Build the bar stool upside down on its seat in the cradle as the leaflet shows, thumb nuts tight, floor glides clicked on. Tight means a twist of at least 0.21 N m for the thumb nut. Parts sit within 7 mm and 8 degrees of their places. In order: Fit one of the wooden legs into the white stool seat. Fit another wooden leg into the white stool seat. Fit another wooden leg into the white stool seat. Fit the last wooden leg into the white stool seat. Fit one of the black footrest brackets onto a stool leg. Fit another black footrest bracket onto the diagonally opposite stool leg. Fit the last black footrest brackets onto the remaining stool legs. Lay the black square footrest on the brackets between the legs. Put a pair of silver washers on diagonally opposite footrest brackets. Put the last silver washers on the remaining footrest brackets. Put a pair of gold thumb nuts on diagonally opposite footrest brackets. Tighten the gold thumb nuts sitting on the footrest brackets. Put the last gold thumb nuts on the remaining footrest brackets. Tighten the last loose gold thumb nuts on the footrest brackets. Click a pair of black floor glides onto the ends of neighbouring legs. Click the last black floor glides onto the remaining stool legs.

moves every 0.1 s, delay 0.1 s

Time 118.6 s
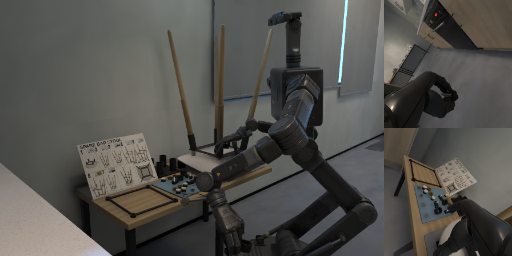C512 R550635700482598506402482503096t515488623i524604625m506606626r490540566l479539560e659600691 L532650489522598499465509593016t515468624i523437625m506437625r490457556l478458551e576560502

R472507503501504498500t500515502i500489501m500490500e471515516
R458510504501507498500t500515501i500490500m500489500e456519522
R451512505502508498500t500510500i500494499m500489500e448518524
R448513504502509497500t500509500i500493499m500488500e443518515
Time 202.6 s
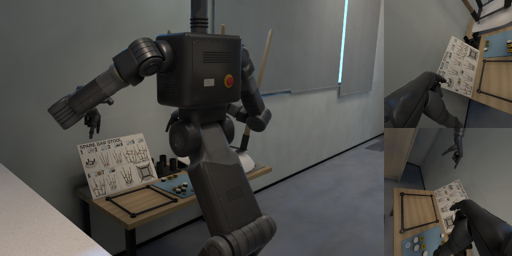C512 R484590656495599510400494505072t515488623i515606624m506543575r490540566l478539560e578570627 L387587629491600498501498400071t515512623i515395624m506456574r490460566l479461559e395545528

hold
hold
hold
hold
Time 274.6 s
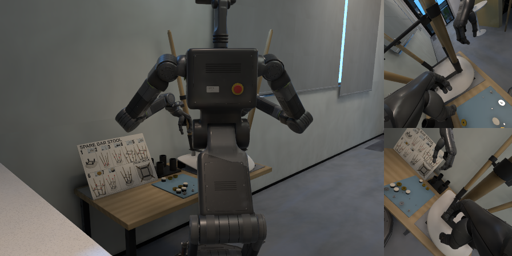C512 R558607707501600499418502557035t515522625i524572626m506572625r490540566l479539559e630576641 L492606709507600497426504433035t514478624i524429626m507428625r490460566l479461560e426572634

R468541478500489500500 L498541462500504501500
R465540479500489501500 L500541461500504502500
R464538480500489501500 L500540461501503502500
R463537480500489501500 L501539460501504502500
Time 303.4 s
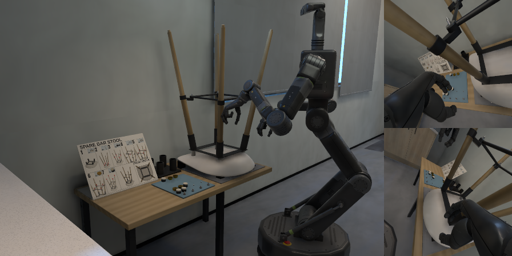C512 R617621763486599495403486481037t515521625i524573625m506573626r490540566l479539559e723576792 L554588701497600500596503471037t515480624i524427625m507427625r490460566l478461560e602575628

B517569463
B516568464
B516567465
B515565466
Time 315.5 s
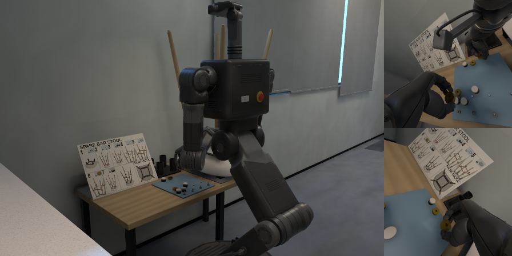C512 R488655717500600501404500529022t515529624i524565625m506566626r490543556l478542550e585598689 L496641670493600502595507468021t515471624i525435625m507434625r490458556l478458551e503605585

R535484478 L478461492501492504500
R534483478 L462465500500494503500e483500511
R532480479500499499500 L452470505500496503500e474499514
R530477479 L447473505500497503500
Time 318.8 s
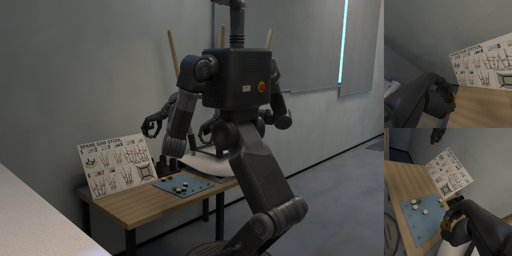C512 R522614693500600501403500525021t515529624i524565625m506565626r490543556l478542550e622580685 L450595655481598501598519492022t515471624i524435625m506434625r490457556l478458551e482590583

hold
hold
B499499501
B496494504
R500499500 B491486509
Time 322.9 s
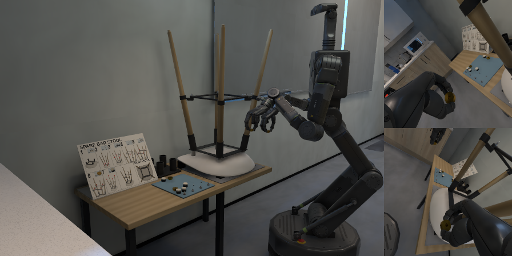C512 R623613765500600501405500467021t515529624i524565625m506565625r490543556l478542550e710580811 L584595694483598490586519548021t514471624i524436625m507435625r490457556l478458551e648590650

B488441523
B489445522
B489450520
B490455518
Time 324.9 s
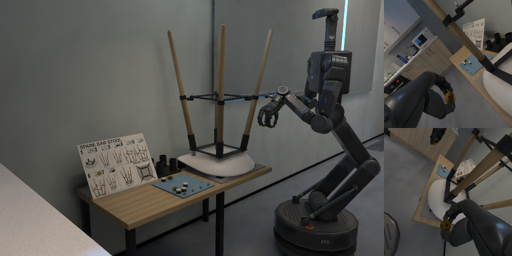C512 R636613799500600501410500456021t515529624i524565625m506566625r490543556l478542550e717580858 L606595723485598488579519558021t514471624i524436625m507435625r490457556l478458551e677590690

R465470509500499500500 L463480510500504502500
R461466510 L458476511500506502500
R459461511501499500500 L456471511500506502500e459485512
R460460511501499500500 L459469511500506501500
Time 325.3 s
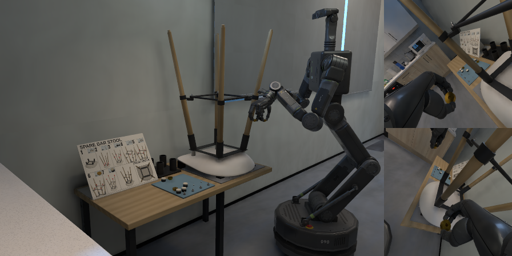C512 R622601803499600501411500455021t515529624i524565625m506566625r490543556l478542550e703580859 L591587728482598489583521552022t516472624i524435626m507435625r490457556l478458551e666587695

R462459512501499500500 L461466510500506501500
R463459512500499500500 L463464509501506501500
R464458512500499500500 L464462509501505501500
R464457512500499500500 L466460508500505501500
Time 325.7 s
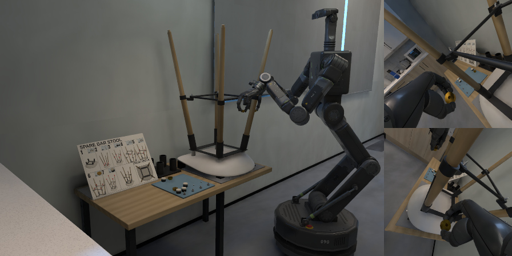C512 R606585808500600502411501454021t515529624i524565625m506566625r490543556l478542550e684575859 L574573732480598491586522545022t516472624i524435626m507435625r490457556l478458551e650580700

R463458512501499500500 L467458508500505501500
R462460512501499500500 L468457507501505500500
R460462512501499500500 L469457507501504500500e468465512
R459464512 L469458506501503499500e470462511
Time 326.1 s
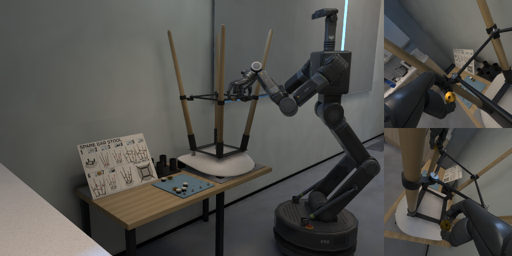C512 R591569813500600503412502452021t515529624i524565625m506566625r490543556l478542550e667565858 L560557736480598493589521539022t516472624i524435626m507435625r490457556l478458551e636568707

R457466510501499501500 L469458506501501498500
R456467510 L470461505501498497500t500482495
R454469510500499501500 L475471503501495496500
R453470511 L482482501501493494500
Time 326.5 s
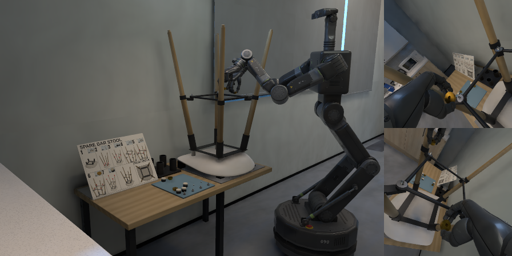C512 R573555818500600504413502451021t515529624i524565625m506566625r490543556l478542550e652553855 L548541738484599493590517540022t515472624i524435626m507435625r490457556l478458551e625552712

R453473510501499501500 L489495498502489493500
R453476510 L494504496502487492500e492479506
R458485508 L497514495502488493500e494487500
R467495506501500501500 L498517495501491495500e498494499
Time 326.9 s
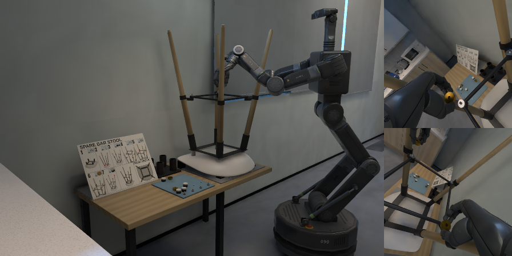C512 R553545823501600504413502450021t515529624i524565625m506566625r490543556l478542550e639537848 L543541738496600494584506553022t514472624i524436626m507435625r490457556l478458551e620540717

R482500504 L499512497501495498500e500499501
R494500502 L501504499e500500501
hold
L502498500500500500500
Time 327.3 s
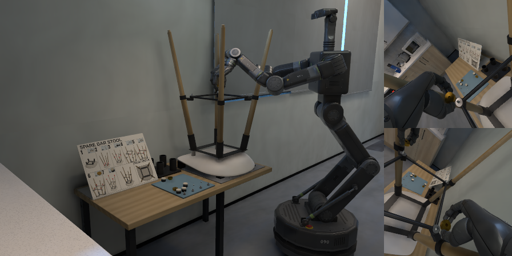C512 R546545824500600504414503450021t515529624i524565625m506566625r490543556l478542550e635529844 L543546737500600495581503559022t514472624i524436626m507435625r490457556l478458551e619539717

hold
hold
Lt503482495m499508497
hold
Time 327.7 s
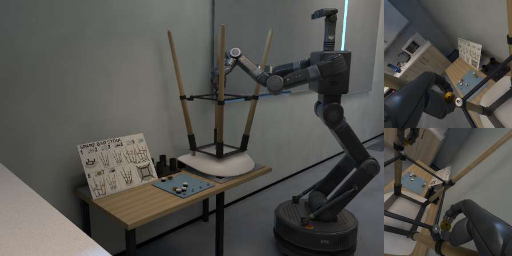C512 R546545824500600505413502450021t515529624i524565625m506566625r490543556l478542550e635529844 L543545737500600495581503559022t514472624i524436626m507435625r490457556l478458551e619539717

R502497499 L503497499
hold
hold
hold
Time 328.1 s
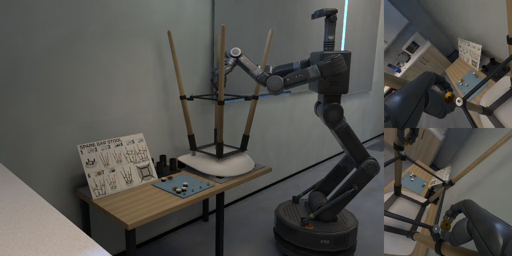C512 R546545824500600505413502450021t515529624i524565625m506566625r490543556l478542550e635529844 L543545737500600495581503559021t515471624i524436626m506435625r490457556l478458551e619539717

R502506498 L501506499
R503513498 L501513500
R503515499 L501515500t501482495
R501511499 L501511500
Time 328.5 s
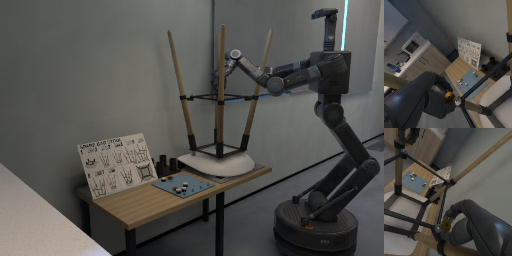C512 R547549824500600505413502450021t515529624i524565625m506566625r490543556l478542550e636531844 L543549737500600495581503559021t515471624i524435626m506435625r490457556l478458551e620541717

R501509499 L502508499
R502509499 L502509499
R502508500 L501509498
R501507500 L501508499
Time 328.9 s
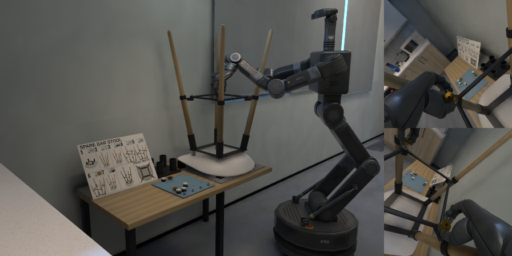C512 R547553824500600505413502450021t515529624i524565625m506566625r490543556l478542550e637534844 L543553738500600495581503559021t515471625i524435626m506435625r490457556l478458551e621544717

R501505499 L501505499
R501501499
Lt500483495i498510497
hold
hold
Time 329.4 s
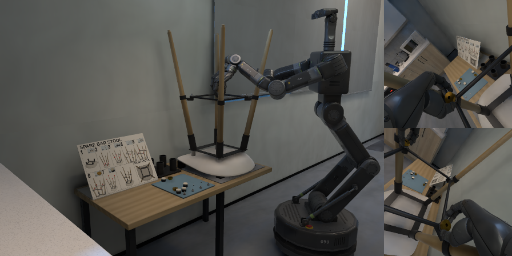C512 R547555824500600505413502450021t515529624i524565625m506565625r490543556l478542550e637535844 L543555737500600495581503559021t515471624i524436626m506435625r490457556l478458551e622545716

R501501499t501509498i499496499m500495499 L502500499501500500500t500491498i499505499m500504499
R502502499499504500500t499500500i500499500m500499500 L503501499501504500500t501500500i501500500m500501500
R502502499499522500500t500501500i500499500m500499500 L503501499501523499500i501500500m500500499
R502502499499543501500t500501500i500499500 L502501499501543498500t500499500i500501500m500500499e503513464
R501501499500556502500i500499500m500499500 L501501498501555498500i499501500e500505446
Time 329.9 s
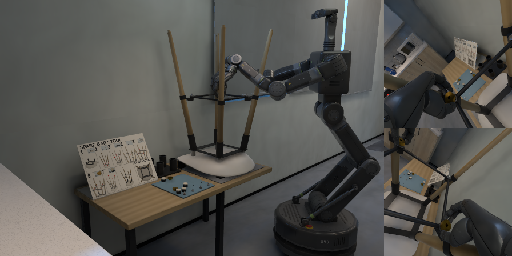C512 R547555824500600504408502460024t514527625i524565625m506566626r490543556l478542550e638537844 L544555738500600496587502549024t516473625i525434626m506434625r490457556l478458551e622547714

R501500499500559502500 L501499498500558498500
R501500499501559502500t501503499m500498499 L502499498501559498500m500501501
R501499500501555502500t501500499i499502499m500501499 L501498499501555498500t498501499i500497499m500498500
R501498500501535502500t501497499i499506499m500504499 L501498499501535499500t498504499i500494499m500495500
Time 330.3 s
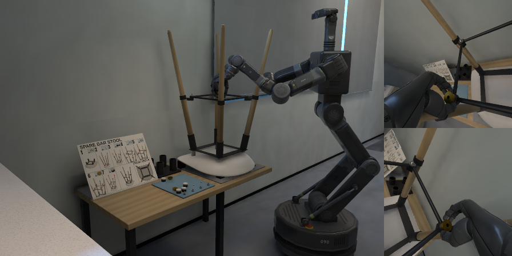C512 R547556823500600503407499537024t514527625i525565625m506567626r490543556l478542550e637541838 L544556737500600496596498473024t516473625i524434626m506433625r490457556l478458551e622548696

R501498500501511501500t502496499i499506499m500504499 L501498500501510500500t498505499m500495500
R502498502500481499500t501497500i500503500 L502498502501480501500t500504500m500498500r500501501l500501501
R502499502500458498500i500500501m500500501r500499502l500499501 L502498502500457502500t500501500i500500501m500501500r500500503l501502504
R502499503500446498500t499499501m500499501r500498506l501498505 L502498503500446502500t501499500i500501500r500501504l500501503e498499514
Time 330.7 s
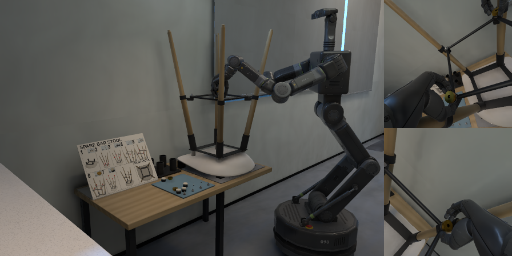C512 R546556823500600504416498554033t516524624i524571624m506571625r490543556l478542550e635540834 L544556737501600496589498455034t514478624i524429625m506429625r490457556l478458551e622547694

R502499501500442498500r500499504l500499504 L501498502500443502500i500501500r500501503l501502505e491483509
R501498501499441498500r500497504l500500504 L500498500499441502500m501500501r500503504l500500503e487473514
R500498499499445499500t500503500i500498500m500497500r500499506l501499505 L500498498499445503500t500498500i500503500m501499500r500502506l501501505
R500497499498464500500t500505499m500497499 L501498499499464502500t500496500i500505500
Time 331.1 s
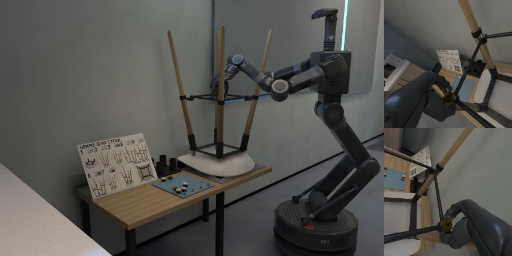C512 R547556824502600505402502480033t515523625i524570625m506570626r490541561l478540555e638539844 L544556737501600497595500530032t515477624i524430625m506430625r490459561l478460556e620543699

R501497499499490501500t501519495i499491498m499491497r500501501l501500501 L502499500500490501500m500499500
R502498499500520501500t499500500i500497500m500498500r500500501l500500501 L502499499500520499500t500497500i500501500m500502500
R502498498500543502500t501510498i500496499m500495499r500500499l500500499 L501499498500543498500t501485496i499507498m500509498r500499498l500500498e505508466
R502498498500554502500t503520494i499491498m500489496r499500497l500500498 L501499498500555498500t503474491i498513496m499514495r500500497
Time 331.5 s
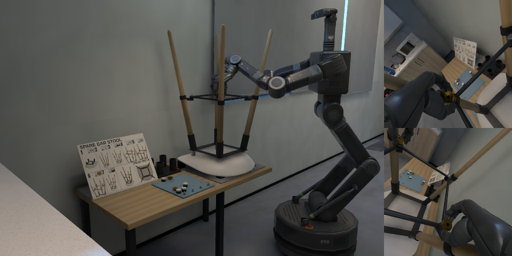C512 R547556824500600504408502461023t515528624i523566625m506567625r491540565l479539559e638538844 L544556738500600497587502549027t515473624i524433625m506429625r490460566l479461560e619541702

R501499499500558502500t503524491i498489496m499487494 L501499498501558498500t502473489i498514495m499513495r500500497l501500497
R500499499500559502500t502519493i498491497m499488495r500500497l501500497 L501499499501559498500t501475491i498514496m499512496r500500497
R500498500501554502500t501514496i499493498m500491497 L500498499501555499500t500482494i499510497m500508497
R501498500501535501500t500505499i500498500m500497500r500500501l500500501 L500497499501536500500t500494498i500503499m500503499r500500501l500500501
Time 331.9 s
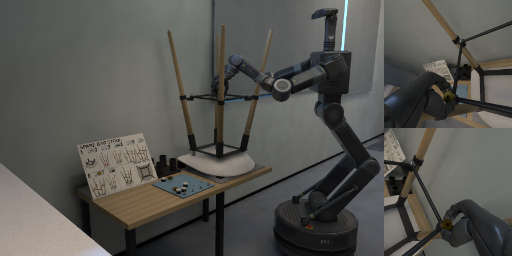C512 R547556824500600503407499537021t515530623i523565625m506566625r490540562l479539556e637541838 L544556738501600496596498474021t516470623i524435625m506433624r490460562l479461557e621543689

R501498500501510500500t500499500i501501500m500501500 L500498499501511500500t500501500i500499500m500499500
R502498501500480499500i500502500m500501500 L501498500500481501500t500501500i500498500m500499500
R502499501500457498500t501499500i500502500m500502500 L502498501500457502500t500501500i500498500m500498500
R502499502499445498500t500498500i500502500m500502500 L502499501500445502500
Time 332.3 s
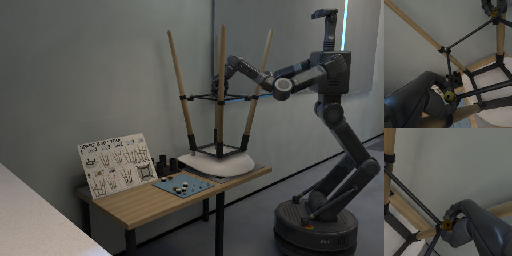C512 R546556823501600504416498555025t515528624i524567625m506568625r490540563l478539557e635540834 L544556737501600496589498454025t517472624i524433625m506432624r490460563l479461558e621542687

R502499501499443498500 L501499501500443502500
R501498501499442499500i500501500 L501499501499442502500i499500500
R500498499499445499500t500501501i500501501m500497500r500500503l500500503 L501498501499445502500t498500501i499500500m501501501r500500503l500500502
R500498500499464500500t500503500i500499500m500498499l500500502 L501498500499465502500m501503501
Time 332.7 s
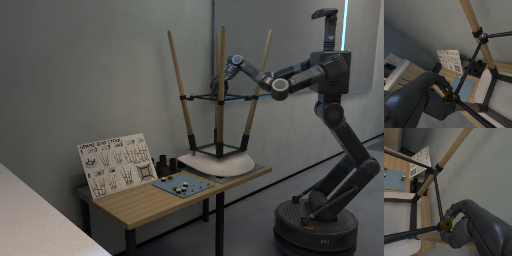C512 R547556824501600504402502480028t515526624i524569625m506570625r490540563l478539557e638540843 L544556737501600497595500531027t517473624i524431625m506431624r490460563l479461558e620542698

R501498499499489501500t501516496i499492498m500492497r500501500l501500500 L501498500499490501500t499502500m500501500
R502498498500520501500t503528490i498486496m500487495r500500497l501500497 L502499498499520499500t501487497i500507499m500505498r500500499l500500499e501502482
R502498498500542501500t503526490r500500497 L502499499500543498500t502474491i499513496m499511495r500500497l501500497
R502498497500554502500t503521492r500500497l501500497 L502499498500555498500t503471488i498515495m499514494
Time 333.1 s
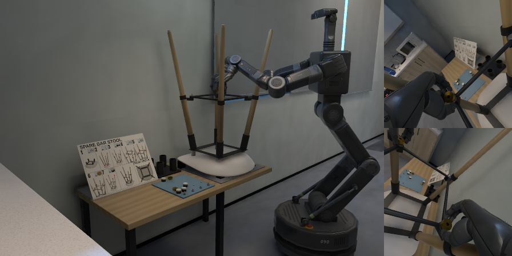C512 R547556824500600504408502461022t515530624i524567625m506566624r490541564l479539558e638538844 L544555738500600496587502549024t515471624i523433625m506432625r490460566l479461559e619541702

R501498498500558503500t503520493m499490496r500500497 L501499498501558498500t501476490i498512496m500512495r500500497l501499497
R500498498500559502500t502518494i499490497m499491497l500500498 L501499499501559498500t501478492m500512496r500500497
R500498499500555502500t502513496i499493498m500493498 L501498499501555498500t500484495i499509498m500509497r500500498l500500499
R501498500501536501500t501504499i500498500m501498500r500500501l500500501 L500498500501536499500t500494498i500503499m500503499r500500501l500501501
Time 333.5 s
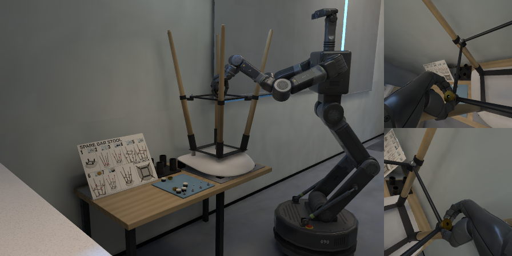C512 R547556824500600503407499536021t515531623i524567625m506566624r490540560l479539555e637541838 L544556737501600496596498474020t516468623i523434625m506433624r490460562l479460555e621543688

R501498500501511501500t500499500i500501500m501500500 L500498500501511500500t500500499i500499500m500499500r500500502
R502498501501480499500i500501500m500501500e504501515 L501499501501480501500t500501500
R502498501500457498500t500499500i500502500m500502500 L502499501500457502500t500501500i500498500m500498500
R502499501500446498500t500499500 L502498502500446502500
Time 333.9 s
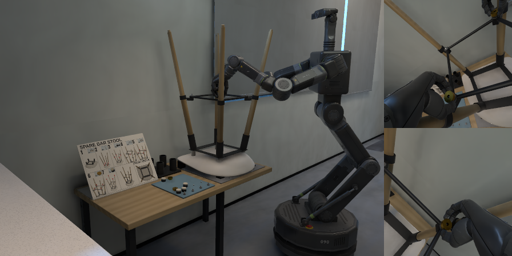C512 R547556823500600504416498554025t515529624i524569625m507568625r490540561l479539555e635540835 L544556737501600497589498455024t517471623i524432625m506431625r491460563l479461556e621542687

R501499501499443498500t500499500i500501500 L501498501499443502500
R501499501499442498500 L501498500499442502500
R500498500499445499500i500498500m500498500r500500505l500500504 L501498500499445502500t498500501i500501501m500501501r500500503l500500503
R501498499499465500500i500496500m500496500 L501499500499465502500i500498501m500504501
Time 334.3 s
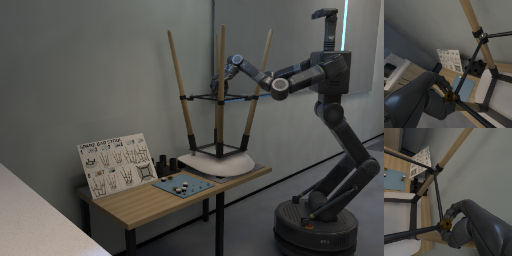C512 R547556824501600504402502480027t515528624i524570625m507569625r490540561l479539556e638539844 L544556737501600497595500531026t517471623i524431625m506430625r491460563l479461556e620542698

R501498499499489501500i500496500m500501500 L501499500499490501500
R502498499500520501500t501505499i499498499m500498499 L502499498500520499500t501488496i499507498m500505497r499499500l500499500e502503482
R502498498500543501500t502519495i498493498m499492497r500500497l500500498 L502499498500543498500t502478493i499513497m500509496r500500497l501500497
R502499498500555502500t503528490i498488496m499487495l501500497 L502499498500555498500t501487496i499508498m500505497r500500497l501500497
